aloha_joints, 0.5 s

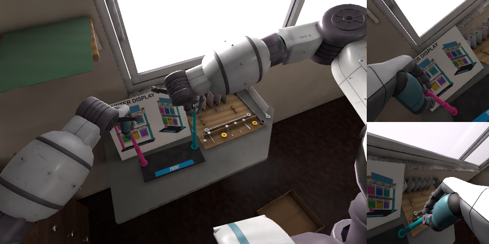R joints 136 4 -104 101 79 -101 132, 654 158 288, 0 -1 -100, 77 -64 1, 0, tips 23 47 152, 30 63 152, 5 72 155. L joints 103 88 -69 125 70 -66 41, 615 429 287, -1 -1 -100, -100 0 1, 22, tips 22 -36 153, 30 -79 155, 5 -78 155. Torso joints 429. Base. Camera 132 279 865, 63 -9 -77, -21 -98 -5
[1.793, 1.532, -1.204, 2.178, 1.225, -1.148, 0.715, 0.19, 0.022, -0.036, 0.153, 0.030, -0.079, 0.155, 0.005, -0.078, 0.155, 2.376, 0.077, -1.807, 1.756, 1.379, -1.766, 2.308, 0.00, 0.023, 0.047, 0.152, 0.030, 0.063, 0.152, 0.005, 0.072, 0.155, 0.429, 0.000, 0.000, 0.000]

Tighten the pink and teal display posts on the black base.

[1.913, 1.303, -1.307, 2.204, 0.977, -1.850, 1.744, 0.08, 0.022, -0.041, 0.153, 0.030, -0.072, 0.155, 0.006, -0.069, 0.154, 2.377, 0.083, -1.803, 1.762, 1.384, -1.766, 2.306, 0.00, 0.021, 0.061, 0.147, 0.030, 0.067, 0.154, 0.006, 0.059, 0.149, 0.429, 0.000, 0.000, -0.001]
